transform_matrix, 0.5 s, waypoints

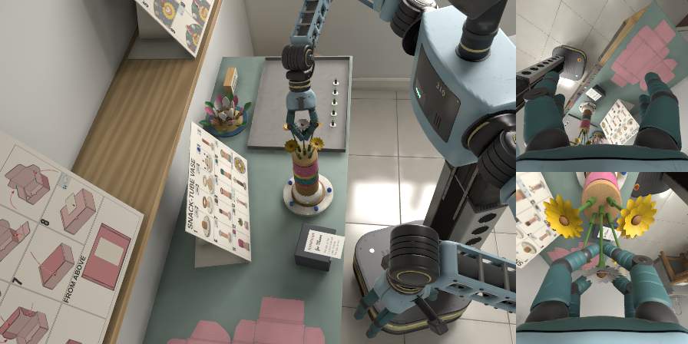R 398 -151 367, 9 44 -89, -98 19 -1, 1, tips 19 -10 131, 19 8 131, -19 7 131, -19 -6 131. L 369 429 544, 0 0 -100, 96 28 0, 112, tips 19 66 131, 19 -66 131, -19 -66 131, -19 66 131. Base. Camera 554 652 1362, 0 -58 -81, -97 20 -14
right matrix: -0.168 -0.981 0.093 0.398 -0.875 0.192 0.445 -0.151 -0.454 -0.006 -0.891 0.367; gripper: 0.001; thumb: 0.019 -0.010 0.131; index: 0.019 0.008 0.131; middle: -0.019 0.007 0.131; ring: -0.019 -0.006 0.131
left matrix: -0.276 0.961 -0.002 0.369 0.961 0.276 0.000 0.429 0.001 -0.002 -1.000 0.544; gripper: 0.112; thumb: 0.019 0.066 0.131; index: 0.019 -0.066 0.131; middle: -0.019 -0.066 0.131; ring: -0.019 0.066 0.131
base: 0.000 0.000 0.000

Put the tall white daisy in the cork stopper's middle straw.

right matrix: -0.169 -0.981 0.093 0.398 -0.875 0.193 0.444 -0.151 -0.454 -0.007 -0.891 0.366; gripper: 0.027; thumb: 0.019 -0.027 0.131; index: 0.019 0.026 0.131; middle: -0.019 0.025 0.131; ring: -0.019 -0.025 0.131
